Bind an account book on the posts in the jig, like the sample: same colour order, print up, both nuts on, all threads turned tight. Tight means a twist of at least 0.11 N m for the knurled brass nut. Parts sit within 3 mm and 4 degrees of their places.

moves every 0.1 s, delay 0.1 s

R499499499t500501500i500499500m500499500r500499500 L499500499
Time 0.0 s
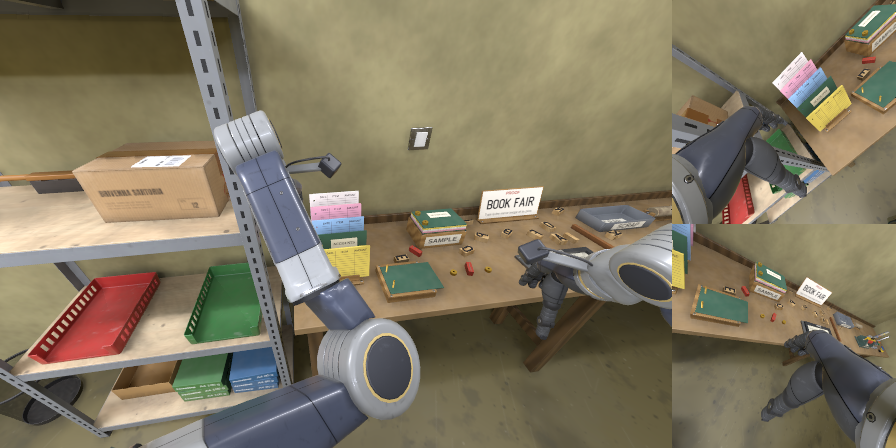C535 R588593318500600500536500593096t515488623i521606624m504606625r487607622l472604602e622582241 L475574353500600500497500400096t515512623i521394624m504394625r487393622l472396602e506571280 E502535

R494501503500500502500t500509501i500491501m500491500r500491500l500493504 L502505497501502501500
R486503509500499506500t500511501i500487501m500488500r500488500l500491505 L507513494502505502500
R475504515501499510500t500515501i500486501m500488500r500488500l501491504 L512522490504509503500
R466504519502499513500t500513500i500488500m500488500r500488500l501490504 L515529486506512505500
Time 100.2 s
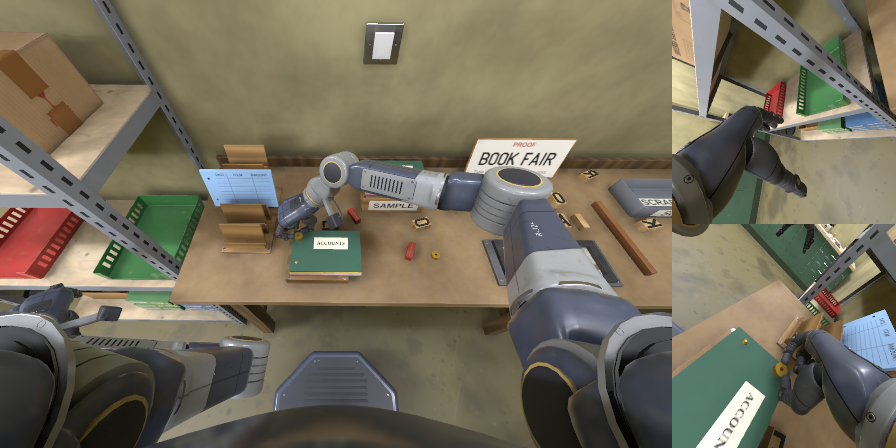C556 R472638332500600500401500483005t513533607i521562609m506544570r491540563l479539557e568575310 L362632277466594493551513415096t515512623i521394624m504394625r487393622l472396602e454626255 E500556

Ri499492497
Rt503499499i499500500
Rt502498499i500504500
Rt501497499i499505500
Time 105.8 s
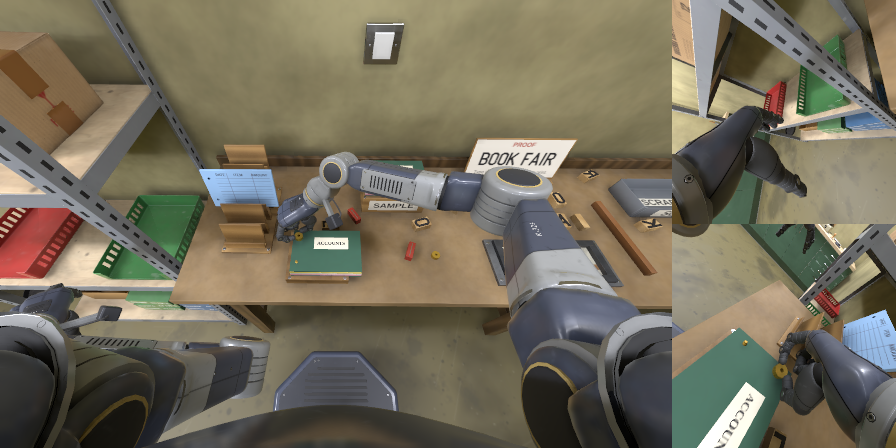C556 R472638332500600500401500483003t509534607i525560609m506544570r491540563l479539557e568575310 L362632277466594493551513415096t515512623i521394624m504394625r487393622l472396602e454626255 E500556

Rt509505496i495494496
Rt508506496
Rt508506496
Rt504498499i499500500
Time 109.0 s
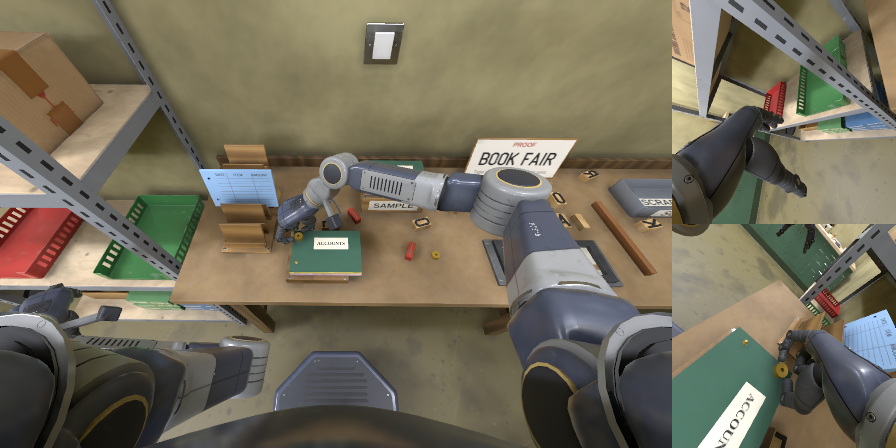C556 R472638332500600500401500483007t505531606i529562608m506544570r491540563l479539557e568575310 L362632277466594493551513415096t515512623i521394624m504394625r487393622l472396602e454626255 E500556

Rt506509498i495491497
Rt507506498
hold
Rt507504498i496494497
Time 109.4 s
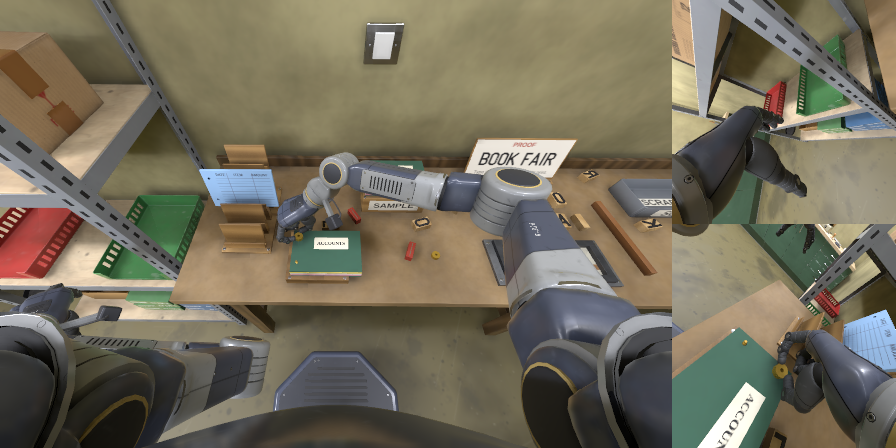C556 R472638332499600500401500483001t507535606i528559608m506544570r491540563l479539557e568575310 L362632277466594493551513415096t515512623i521394624m504394625r487393622l472396602e454626255 E500556

Rt507504497i495494496
Rt508504497i494495496
Rt508505497i494495496
Rt509505496i495494496
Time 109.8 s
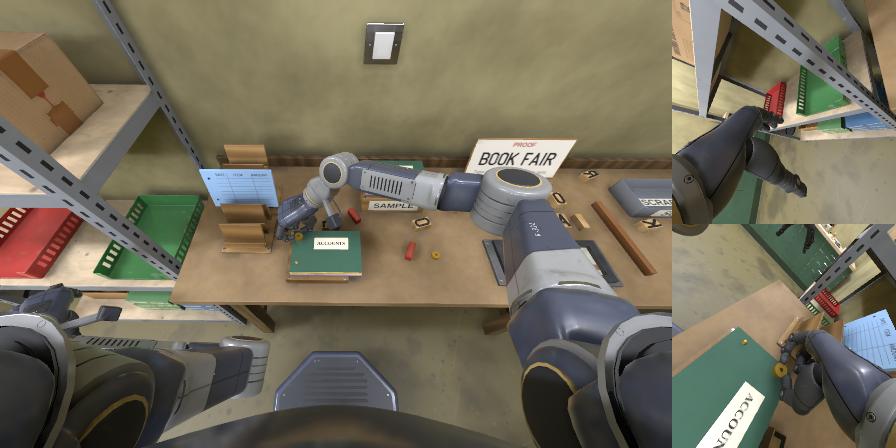C556 R472638332500600500401500483004t511534607i523561608m506544570r491540563l479539557e568575310 L362632277466594493551513415096t515512623i521394624m504394625r487393622l472396602e454626255 E500556

Rt509506496
Ri499493497
Rt503498499i499500500
Rt502497499i499504500
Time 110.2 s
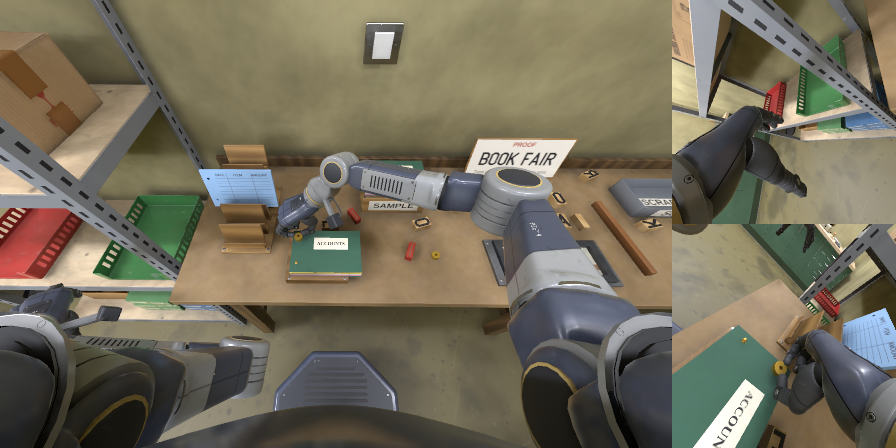C556 R472638333500600500401500484006t517532607i518561608m506544570r491540563l479539557e568575310 L362632276466594493551513415096t515512623i521394624m504394625r487393622l472396602e454626255 E500556

Rt502496499i499505500
Rt499498500i501504500
Rt493500500i506501500
Rt488502500i511498500
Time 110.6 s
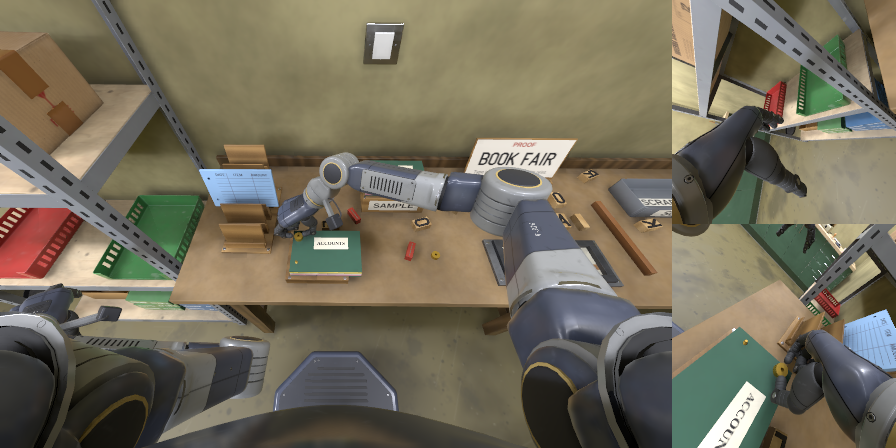C556 R472638332500600500401500483012t518528606i518566608m506544570r491540563l479539557e568575310 L362632276466594493551513415096t515512623i521394624m504394625r487393622l472396602e454626255 E500556

Rt487503500i511496500
Rt493504500i506495500
Rt500506499i500493498
Rt506509498i496491497
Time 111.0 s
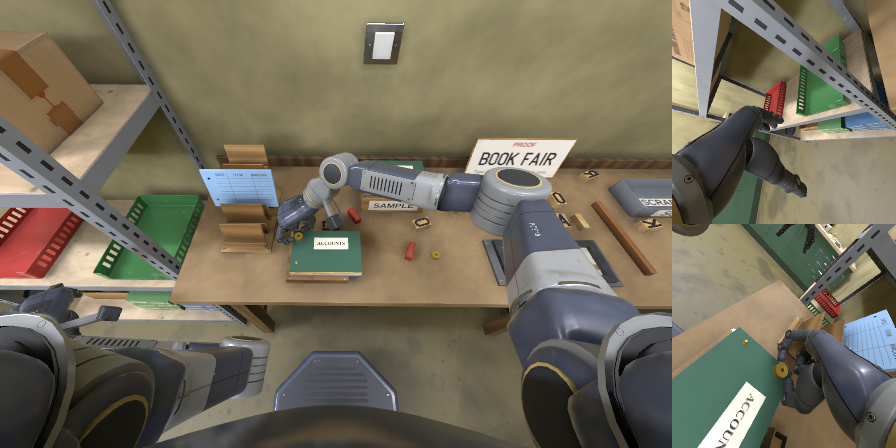C556 R472638332500600500401500483006t505532606i530562608m506544570r491540563l479539557e568575310 L362632277466594493551513415096t515512623i521394624m504394625r487393622l472396602e454626255 E500556

Rt507509498i495491497
Rt506505499i496494498
Rt506505498i495494497
Rt507504497
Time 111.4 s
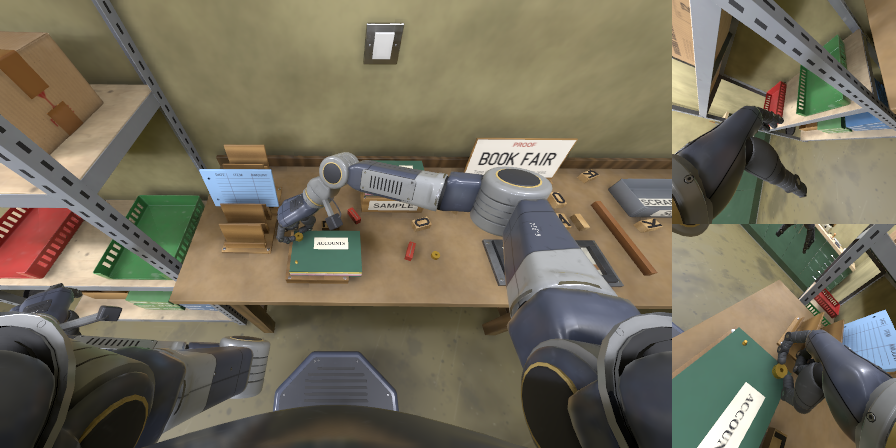C556 R472638332499600500401499484001t508536607i528559608m506544570r491540563l479539557e568575310 L362632277466594493551513415096t515512623i521394624m504394625r487393622l472396602e454626255 E500556

Rt508504497i495494496
Rt509504497i495495496
Rt510505497i495494497
Ri496494497
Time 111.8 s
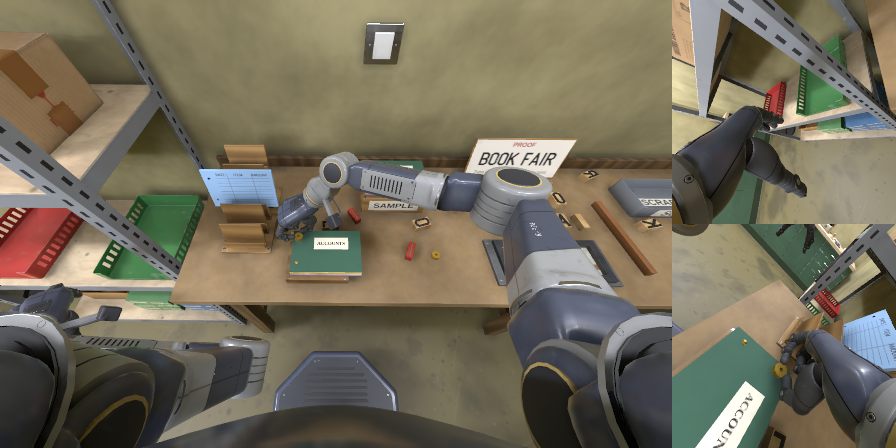C556 R472638332500600500401500483004t511534607i523561608m506544570r491540563l479539557e568575310 L362632277466594493551513415096t515512623i521394624m504394625r487393622l472396602e454626255 E500556

Rt509506496
Ri499493497
Rt504498499i499502500
Rt503496499i499505500
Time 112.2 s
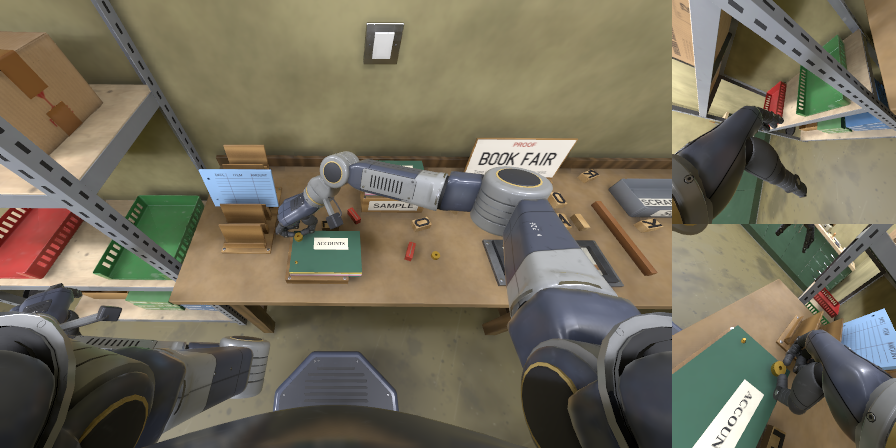C556 R472638333499600501401500484006t517532607i518561608m506544570r491540563l479539557e568575310 L362632276466594493551513415096t515512623i521394624m504394625r487393622l472396602e454626255 E500556

Rt501497499
Rt496498500i504503500
Rt490501500i509499500
Rt487502500i512496500
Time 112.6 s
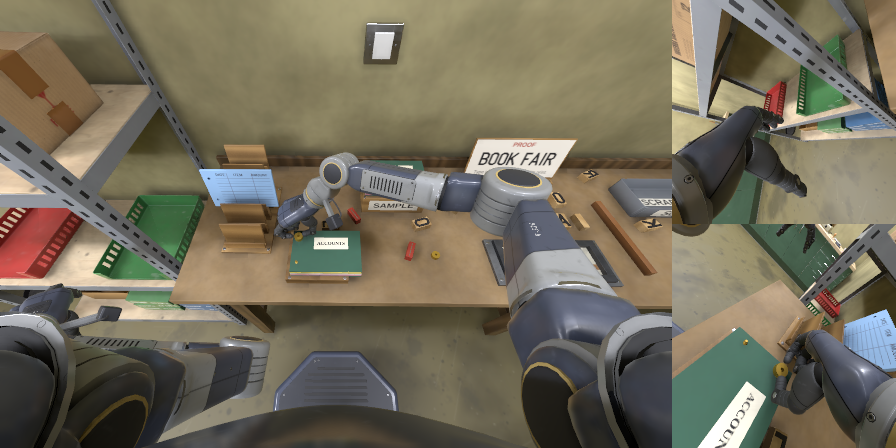C556 R472638332500600500401500483012t517528606i520566608m506544570r491540563l479539557e568575310 L362632276466594493551513415096t515512623i521394624m504394625r487393622l472396602e454626255 E500556

Rt490504500i508495500
Rt497505500i502494499
Rt503508499i496492498
Rt506510498i495491497
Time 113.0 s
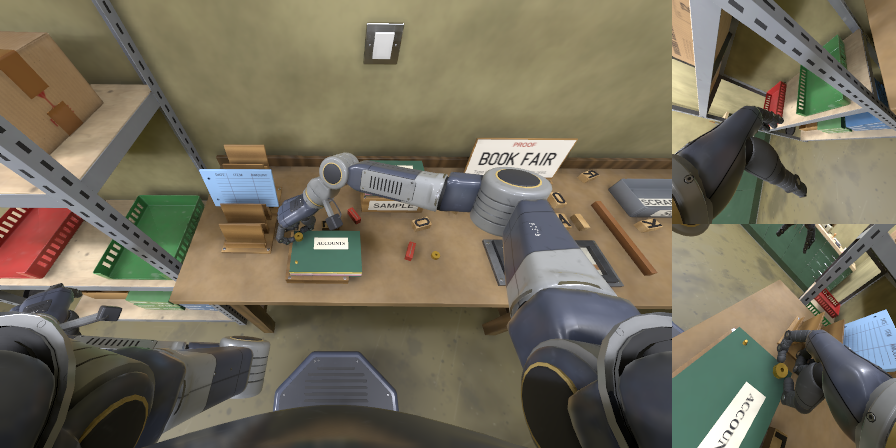C556 R472638332500600500401500483004t506533607i529560608m506544570r491540563l479539557e568575310 L362632277466594493551513415096t515512623i521394624m504394625r487393622l472396602e454626255 E500556

Rt506506498
Rt506505498i496494497
Rt507504497
Rt507504497i494495496
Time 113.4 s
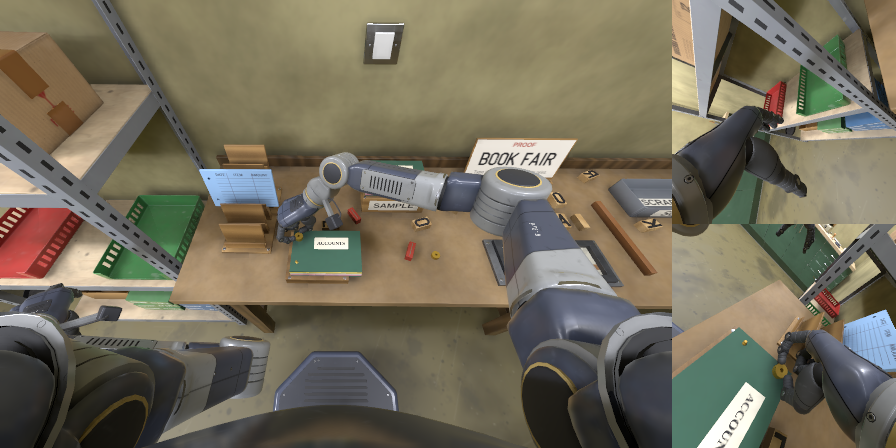C556 R472638332499600500401500483001t508535607i527559608m506544570r491540563l479539557e568575310 L362632277466594493551513415096t515512623i521394624m504394625r487393622l472396602e454626255 E500556

Rt508505497
Rt509505496i495494496
Rt509506496i496493496
Rt508506496
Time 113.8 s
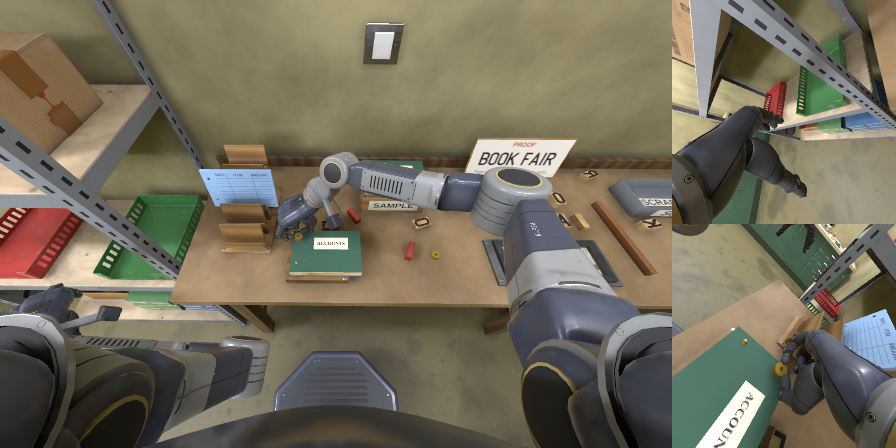C556 R472638332500600500401500483005t513533607i522562609m506544570r491540563l479539557e568575310 L362632277466594493551513415096t515512623i521394624m504394625r487393622l472396602e454626255 E500556

Rt507507496
Rt503498499i499501500
Rt503497499i499505500
Rt501497499
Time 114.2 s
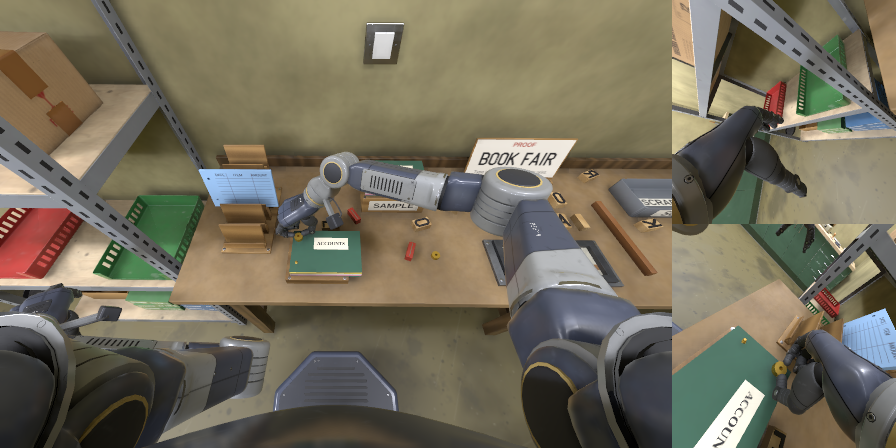C556 R472638332500600500401500483007t518531607i518562608m506544570r491540563l479539557e568575310 L362632276466594493551513415096t515512623i521394624m504394625r487393622l472396602e454626255 E500556

Rt498498500i502504500
Rt491500500i507500500
Rt487502500i511497500
Rt488503500i510496500
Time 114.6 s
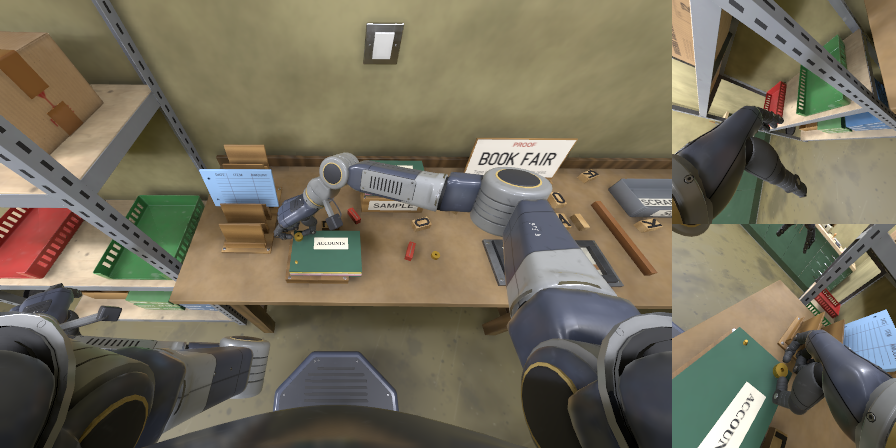C556 R472638332500600500401500483012t514528607i522566608m506544570r491540563l479539557e568575310 L362632277466594493551513415096t515512623i521394624m504394625r487393622l472396602e454626255 E500556

Rt494505499i505494499
Rt502507499i499492498
Rt506510498i495491497
Rt507507498i495492497
